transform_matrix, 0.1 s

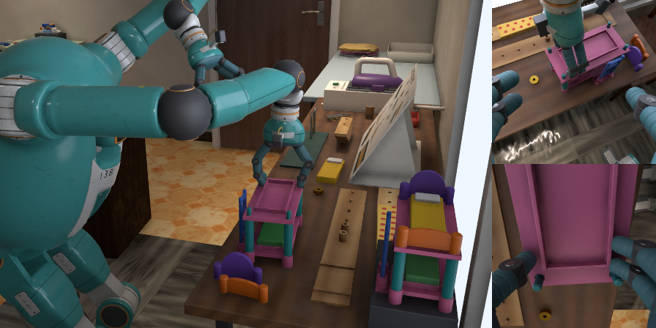R 548 -28 124, -3 0 -100, -100 8 3, 68, tips 0 -44 145, 12 41 146, -12 41 146. L 423 36 294, 56 -39 -73, -57 -82 0, 99, tips 0 59 146, 12 -58 146, -12 -58 147. Base. Camera 611 -1115 599, -12 92 -37, 99 13 -1
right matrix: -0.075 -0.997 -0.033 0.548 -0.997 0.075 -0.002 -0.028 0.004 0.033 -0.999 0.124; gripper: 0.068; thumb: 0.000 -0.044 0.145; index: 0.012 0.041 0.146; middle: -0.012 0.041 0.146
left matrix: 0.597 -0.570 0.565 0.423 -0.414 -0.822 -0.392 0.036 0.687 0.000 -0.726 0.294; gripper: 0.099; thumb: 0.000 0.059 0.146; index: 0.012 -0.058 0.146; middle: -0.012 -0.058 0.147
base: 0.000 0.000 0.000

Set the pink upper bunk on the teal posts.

right matrix: -0.075 -0.996 -0.037 0.549 -0.997 0.076 -0.006 -0.028 0.009 0.037 -0.999 0.131; thumb: 0.000 -0.045 0.145; index: 0.012 0.041 0.147; middle: -0.012 0.041 0.147
left matrix: 0.597 -0.570 0.564 0.425 -0.414 -0.822 -0.392 0.036 0.687 0.001 -0.727 0.295; gripper: 0.100; index: 0.012 -0.058 0.147
